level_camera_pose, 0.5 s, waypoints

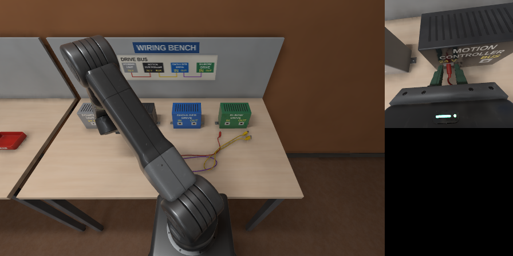R -360 715 670, 1 71 70, 100 0 -2, 28. Base. Head 0 48. Camera 777, 0 74 67, 100 0 0
R410679418501571570600500498028 B500500500 E500500

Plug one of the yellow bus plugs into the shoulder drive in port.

R422668411509571570599500487021
